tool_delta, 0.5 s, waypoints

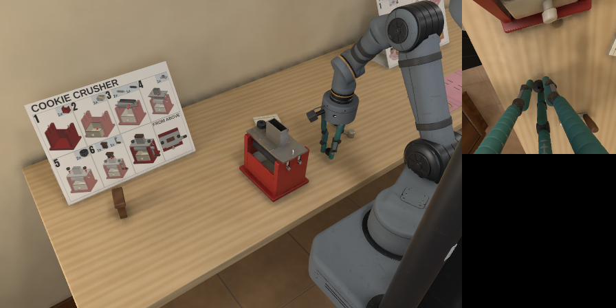R 302 831 938, 0 100 0, -90 0 44, 25. Base. Camera 872, -1 67 74, 100 1 0

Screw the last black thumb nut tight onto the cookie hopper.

R531513421500500464491 B500500500
